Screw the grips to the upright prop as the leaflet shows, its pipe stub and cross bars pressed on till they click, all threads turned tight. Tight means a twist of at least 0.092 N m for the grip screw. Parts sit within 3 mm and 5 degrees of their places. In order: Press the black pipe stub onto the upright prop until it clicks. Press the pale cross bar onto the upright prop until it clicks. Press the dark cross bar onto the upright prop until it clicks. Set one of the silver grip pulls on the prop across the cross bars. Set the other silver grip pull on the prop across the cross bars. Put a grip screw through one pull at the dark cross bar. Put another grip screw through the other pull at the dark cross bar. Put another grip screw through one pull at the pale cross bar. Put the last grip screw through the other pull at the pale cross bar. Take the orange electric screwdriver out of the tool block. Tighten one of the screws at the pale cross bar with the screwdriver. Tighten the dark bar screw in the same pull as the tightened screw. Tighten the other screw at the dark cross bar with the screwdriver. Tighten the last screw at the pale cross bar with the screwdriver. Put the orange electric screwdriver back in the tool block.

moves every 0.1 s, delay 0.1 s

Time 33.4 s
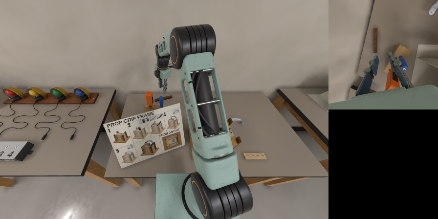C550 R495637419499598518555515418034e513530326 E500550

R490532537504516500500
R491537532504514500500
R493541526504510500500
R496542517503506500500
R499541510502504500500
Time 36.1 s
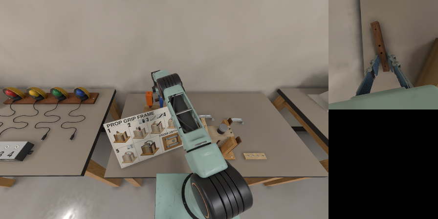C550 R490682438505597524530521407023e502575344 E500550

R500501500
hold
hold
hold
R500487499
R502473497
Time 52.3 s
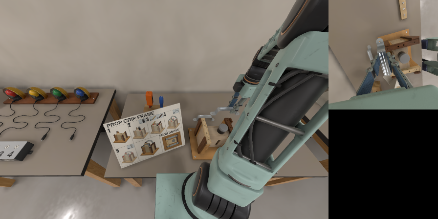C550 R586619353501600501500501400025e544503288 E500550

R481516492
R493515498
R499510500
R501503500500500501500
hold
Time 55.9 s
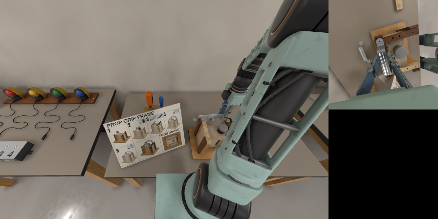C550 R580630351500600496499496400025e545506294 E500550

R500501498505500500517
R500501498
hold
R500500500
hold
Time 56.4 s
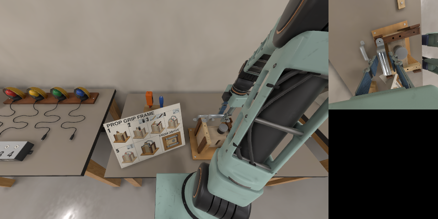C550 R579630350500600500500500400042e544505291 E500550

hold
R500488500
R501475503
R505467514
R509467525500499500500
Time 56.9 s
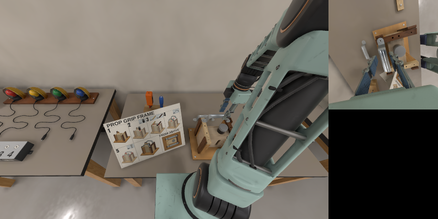C550 R581621353500600501499501400042e543503289 E500550

R510479526
R508491521
R504499512
hold
hold
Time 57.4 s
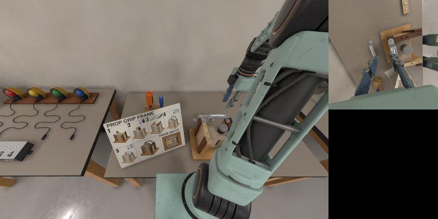C550 R584615361500600500500500400042e544505293 E500550

hold
R500500500
B496504500
B488511500
B480520500
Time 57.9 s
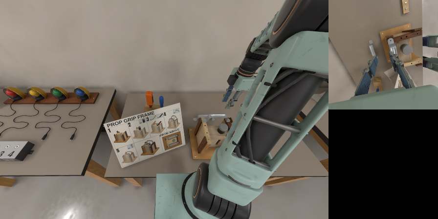C550 R583616361500600500500500400042e544505292 E500550

B474526500
B470530500
B468531500
B468531499
B471528499
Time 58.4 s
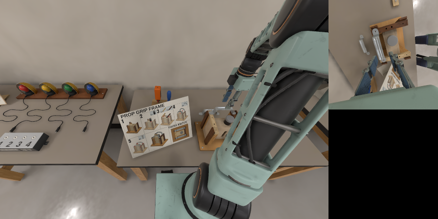C550 R584615361500600500500500400042e545505293 E500550

B477523500
B485515500
B493507500
hold
hold
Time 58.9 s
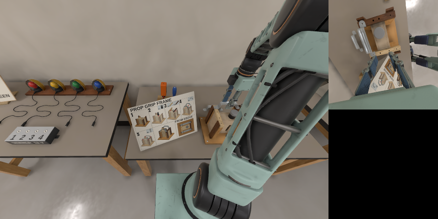C550 R584615361500600501500501400042e545505293 E500550

hold
hold
R502490506
R506482514500500500508
R512486529
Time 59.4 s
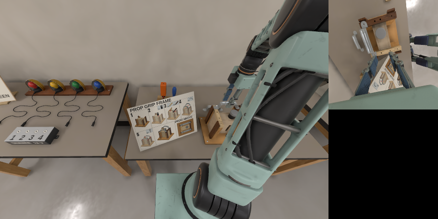C550 R584612363500600501500501400042e545505293 E500550

R518496542500499500500
R520508548
R520516547
R519522544
R519528543
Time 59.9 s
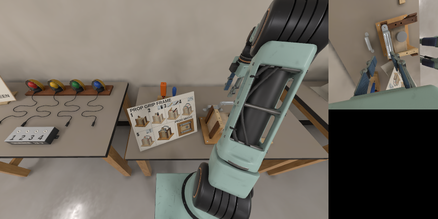C550 R595615387499600500501500400050e554520314 E500550

R517533540501499499500
R515537536
R513541531
R512546526
R509549519
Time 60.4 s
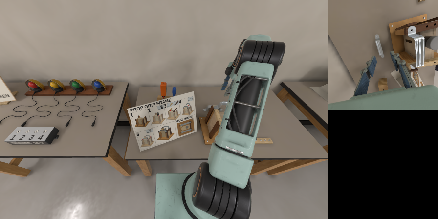C550 R603636405500600499502499400050e562544331 E500550

R506551513
R504550508
R503547505
R502535502
R500523500
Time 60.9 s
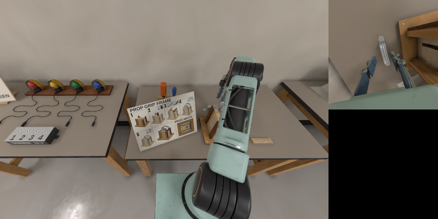C550 R605661410500600500502500400050e565560338 E500550

R500510500
R500502500500499500500
R500500500
R500500500500500500500
hold
hold
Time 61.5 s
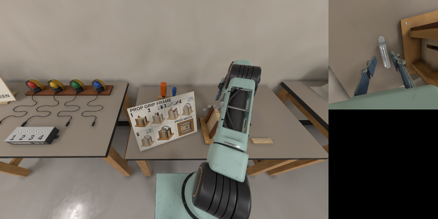C550 R605664410500600500503500400050e565561338 E500550

R501509498500501500500
R503519497500502500500
R503524497
R501522499
R500518500
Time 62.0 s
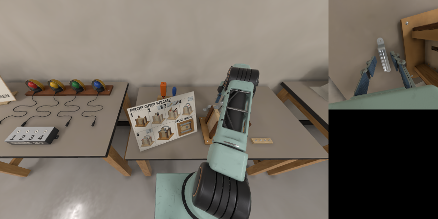C550 R606671409500600500501500400050e566564339 E500550

R500514500
R500508500
hold
hold
hold
hold
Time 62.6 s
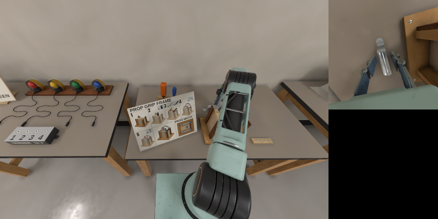C550 R606676409500600500501500400050e567568340 E500550

R500500500500500500460
R500500500500500500460
R500500500500500500460
R500500500500500500462
hold
hold
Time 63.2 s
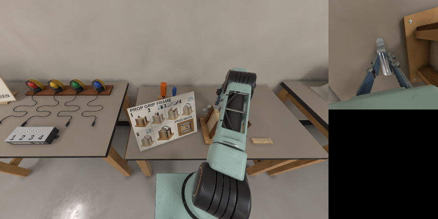C550 R606676409500600500501500400025e567568340 E500550

hold
hold
R500487500
R500474500
R500460499
R500453498
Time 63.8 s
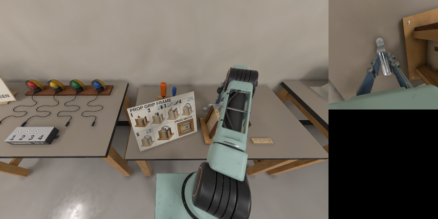C550 R606671409500600500501500400025e566564339 E500550

R500447498
R500448496
R500448494
R500448492
R500449489
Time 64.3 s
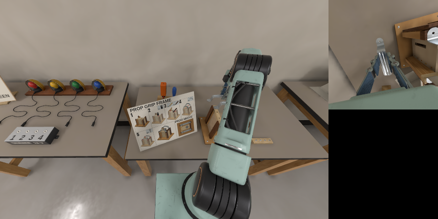C550 R606644407500600501501501400025e563548333 E500550

R500451486
R499453480
R499457472
R499467463
R499477455e494463465
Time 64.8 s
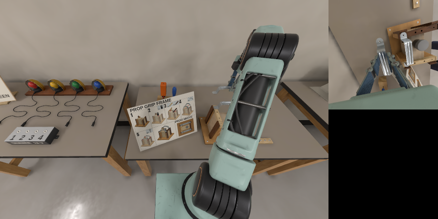C550 R605618397500600501501501400025e560531323 E500550

R499485450
R499491449
R499498449
R500504448
R499510448
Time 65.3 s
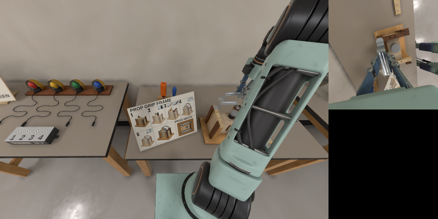C550 R605610371501600501501501400025e555513303 E500550

R499515452
R499523460
R499529470
R500526484
R500518495
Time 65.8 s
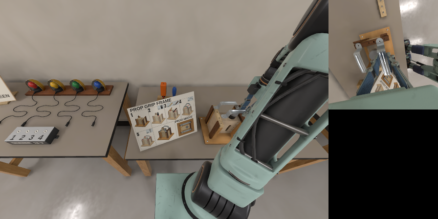C550 R604620348500600500501500400025e552506292 E500550

R500509500
R500503500
R500500500
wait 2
R500500499
R500501498501501500500
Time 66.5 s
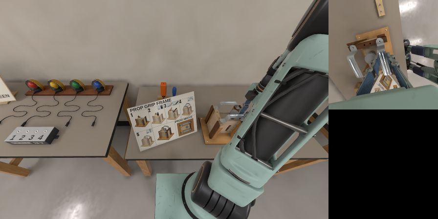C550 R604626347500600500501500400025e553507293 E500550

R500502498502501500500
R500502497502500500500
R500501497502500500500
R500502497502501501500
R499503497502501501500
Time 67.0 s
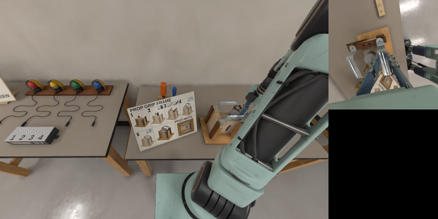C550 R604626345500600503500503400025e553506291 E500550

R500503498
R500503499501500500500
R500505499
R500506500
R500506500
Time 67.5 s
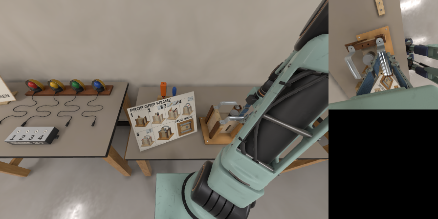C550 R604628344500600505500505400025e553506291 E500550

R500505500
R500500500
hold
hold
hold
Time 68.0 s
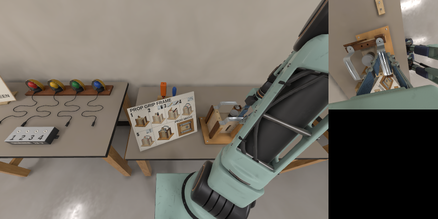C550 R604630344500600505500505400025e554507291 E500550

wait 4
R501500499
R501501498
R500501497
R500501497
R500501498
hold
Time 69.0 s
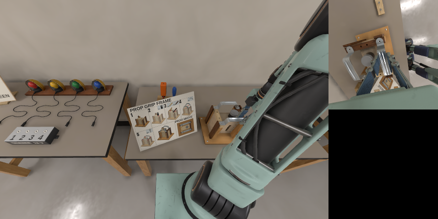C550 R604630344500600506500506400025e554507291 E500550

R500501498
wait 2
R500501500497500500500
R500501502495500499517
R500501501496500499500
hold
